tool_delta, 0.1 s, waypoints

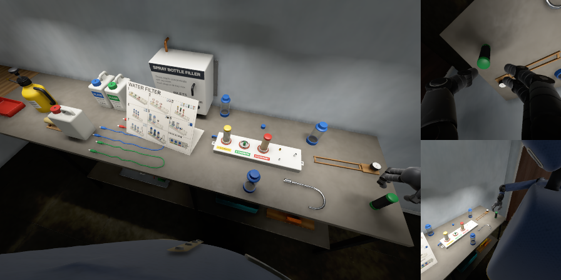R 701 661 266, 24 95 20, -62 0 79, 53, tips 0 -39 177, 15 37 178, -15 38 178. Base. Camera 831, -1 79 61, 100 1 0

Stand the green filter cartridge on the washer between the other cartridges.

R492472519502499504501t500500500i500500501m500500500 B500500500
